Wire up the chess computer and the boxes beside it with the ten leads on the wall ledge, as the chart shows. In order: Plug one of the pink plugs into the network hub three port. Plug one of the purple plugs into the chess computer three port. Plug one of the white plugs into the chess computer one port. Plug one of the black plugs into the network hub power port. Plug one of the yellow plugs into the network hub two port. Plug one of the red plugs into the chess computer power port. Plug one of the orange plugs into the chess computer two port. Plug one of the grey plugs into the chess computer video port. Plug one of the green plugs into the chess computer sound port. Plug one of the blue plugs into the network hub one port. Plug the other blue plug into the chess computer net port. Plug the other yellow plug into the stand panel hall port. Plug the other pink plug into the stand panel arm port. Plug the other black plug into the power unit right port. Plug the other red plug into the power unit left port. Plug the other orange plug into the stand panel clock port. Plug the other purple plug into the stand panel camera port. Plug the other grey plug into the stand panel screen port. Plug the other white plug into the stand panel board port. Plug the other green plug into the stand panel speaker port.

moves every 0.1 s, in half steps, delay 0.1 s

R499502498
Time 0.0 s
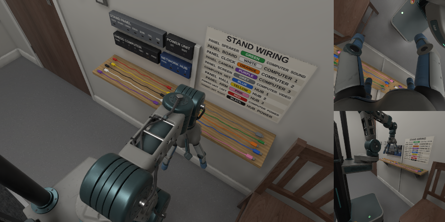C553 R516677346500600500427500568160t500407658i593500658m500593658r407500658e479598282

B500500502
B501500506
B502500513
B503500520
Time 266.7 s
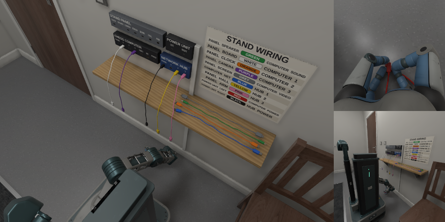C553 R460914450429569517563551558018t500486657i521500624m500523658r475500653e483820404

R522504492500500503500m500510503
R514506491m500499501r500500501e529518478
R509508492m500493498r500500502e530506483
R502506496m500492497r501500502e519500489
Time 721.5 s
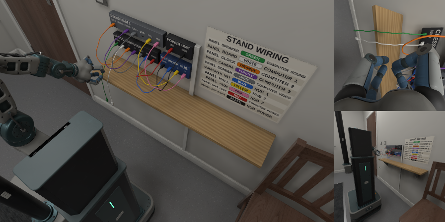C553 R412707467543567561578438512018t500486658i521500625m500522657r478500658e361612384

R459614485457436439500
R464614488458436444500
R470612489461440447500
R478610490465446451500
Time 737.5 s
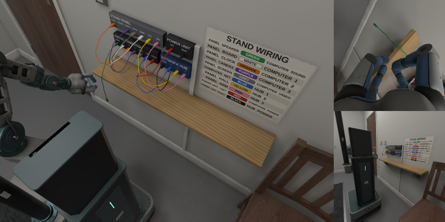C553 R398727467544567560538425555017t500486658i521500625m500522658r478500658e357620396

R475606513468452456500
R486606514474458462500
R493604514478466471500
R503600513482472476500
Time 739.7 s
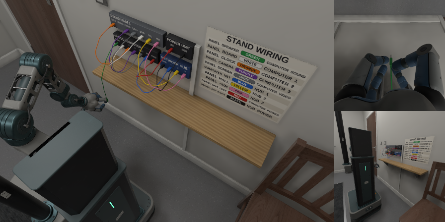C553 R401776481538576553473454585017t500486658i521500625m500522658r478500658e368656435

R513502528494498508500
R512502521
R509502514498500501500
R506500508
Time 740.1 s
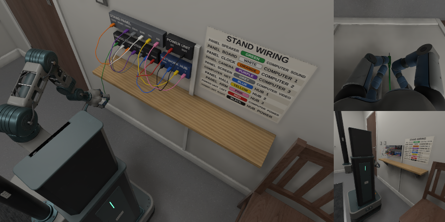C553 R403776486535579551474456586017t500486658i521500625m500522658r478500658e372655437

hold
R501500502
hold
R500500500
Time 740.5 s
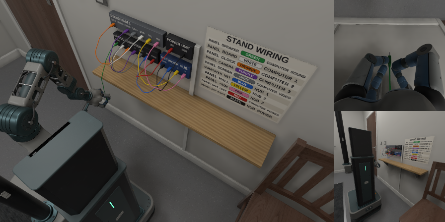C553 R404776486535579551474456586017t500486658i521500625m500522658r478500658e373655438

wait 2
Rm500494500r506500500
hold
Rm500494500r506500500
Rm500494500r506500500
Rm500493499r507500499
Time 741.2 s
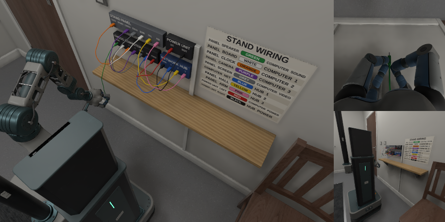C553 R404776486535579551474456586012t500486658i521500625m500516658r484500658e373655438

Rm500494500r506500500
Rm500493499r507500499
Rm500491498r508500498
Rr509500497
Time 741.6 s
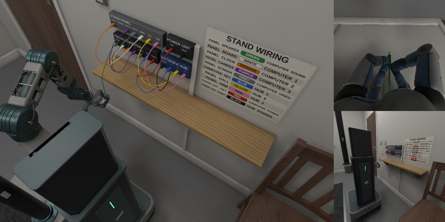C553 R404776486535579551474456586010t500486658i521500625m500515660r486500660e373655438

hold
hold
R497498497
R495494494
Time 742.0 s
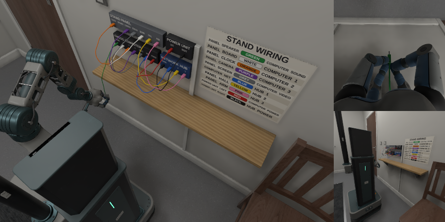C553 R404776486535579551474456586009t500486658i521500625m500514661r486500660e372655438

R490482485502500499500
R484466477505500496500
R477446470506500495500e467460460
R475426464509502495500e460446442
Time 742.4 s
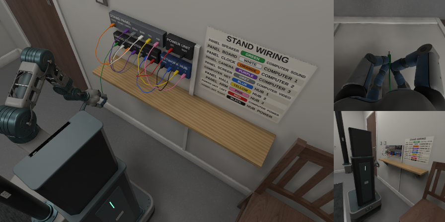C553 R400769482536577553473454585009t500486658i521500625m500514661r486500660e368649432

R477406460513508497500e455434431
R479394463520516502500e458424425
R487386472522526510500
R496380480524534519500
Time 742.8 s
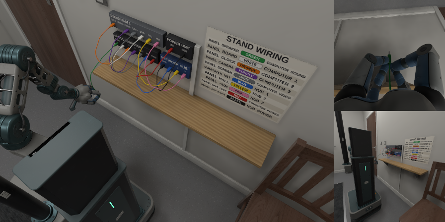C553 R396747474541570558483443580009t500486658i521500625m500514661r486500660e359633416

R508376488529540528500
R515376496534546537500
R521374503534552544500
R522374510537556547500
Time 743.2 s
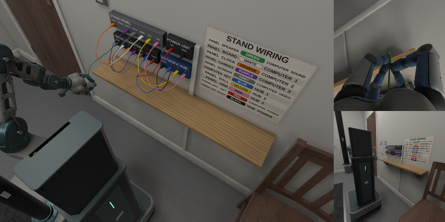C553 R398723472543567560518428567009t500486658i521500625m500514661r486500660e358621400

R527374517538558549500
R529376523539560553500
R533376527541560555500
R534376529542560556500
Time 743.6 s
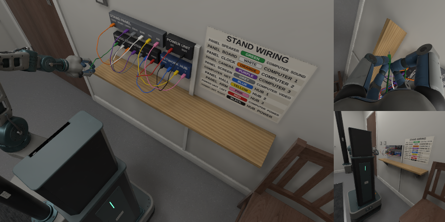C553 R404693476544566561572433520009t500486658i521500625m500514661r486500660e356611380

R534378529542560556500
R536382527542562556500
R538396530545562557500
R543414532547562557500
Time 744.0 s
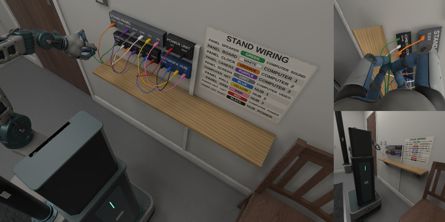C553 R412669482545565562589471466009t500486658i521500625m500514661r486500660e357610377

R546436537549562558500
R547456541549562558500
R550478544547558557500
R550496544545552551500
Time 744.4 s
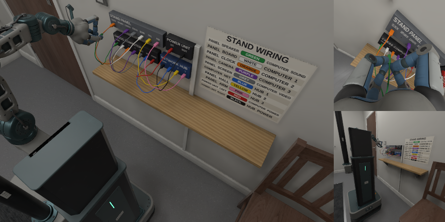C553 R421659490546562563569519431009t500486658i521500625m500514661r486500660e360610383

R546508542539542543500
R539512540530532532500
R531514534519520520500
R523514528511510509500
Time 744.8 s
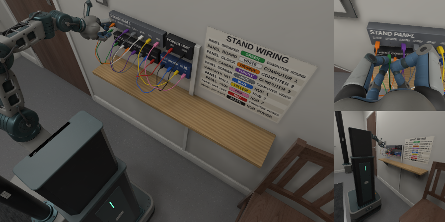C553 R431661499547559565535555424009t500486658i521500625m500514661r486500660e367612394

R515510518505504503500
R509508511
R502504506
hold
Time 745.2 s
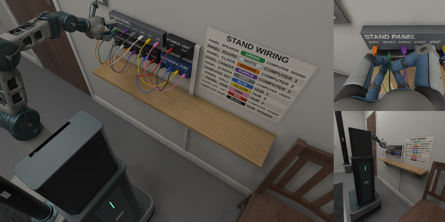C553 R434662502547559566533557425009t500486658i521500625m500514661r486500660e369613397

R500500500
hold
hold
R500500503
R502500506
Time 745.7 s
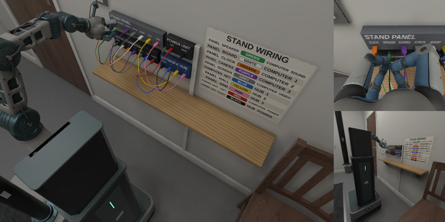C553 R434662502547559566533557425009t500486658i521500625m500514661r486500660e369613397

R505500509500502500500
R506500510
R505500509502502499500
R505498506
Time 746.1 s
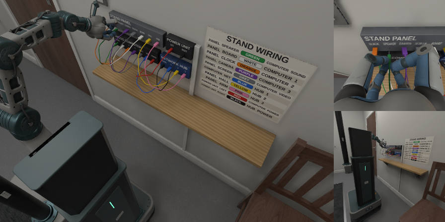C553 R435663504548559565532557425009t500486658i521500625m500514661r486500660e370614399

R503498503
hold
hold
hold
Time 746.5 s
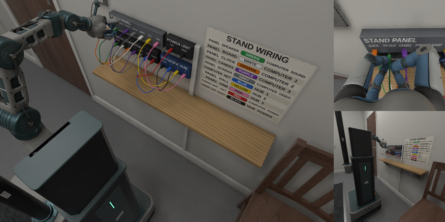C553 R435662505549558565532558425009t500486658i521500625m500514661r486500660e370614399

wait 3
R501500502
R505502503498500501500
R508502506
R506500508
R504500507
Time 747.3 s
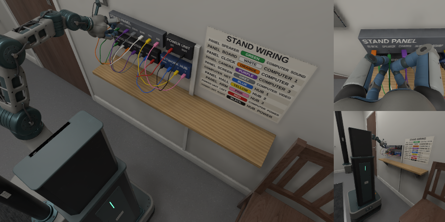C553 R436663506548559565532557425009t500486658i521500625m500514661r486500660e371614401

R505498506
R505498506
R504500505
hold
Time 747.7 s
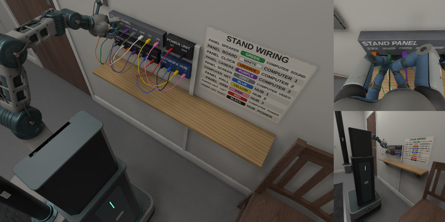C553 R437662507548559565532557425009t500486658i521500625m500514661r486500660e372615402

hold
hold
Rm500490495r510500495
Rr511500494
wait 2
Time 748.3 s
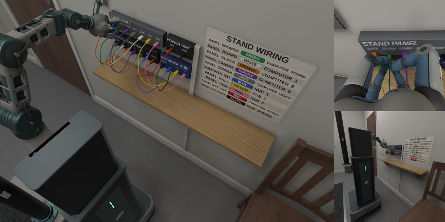C553 R437662507548559565532557425009t500486658i521500625m500514660r486500660e372615402

Rr510500495
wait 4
R504500505
R505500506
R509502508
R512502511500500500500
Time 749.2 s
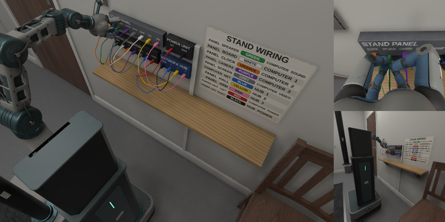C553 R438662508548559565532557424009t500486658i521500625m500514660r486500660e372615403

R512502514
R512498514
R516500516
R517500517
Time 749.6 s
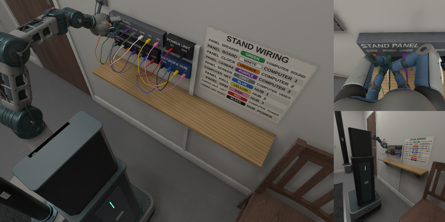C553 R438663509548560565532557424010t500486658i521500625m500514660r486500659e373615404

R516500516
R514498514
R514500514
R513500513
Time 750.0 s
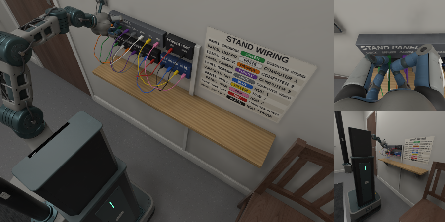C553 R439663510547560564532557424010t500486658i521500625m500514660r486500659e374616406

R508500506
R503500500
R497498497
R496498495
hold
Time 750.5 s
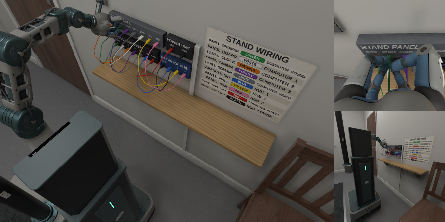C553 R439663509548559565532557424009t500486658i521500625m500514660r486500660e373615404

R499498496
R497498497
hold
hold
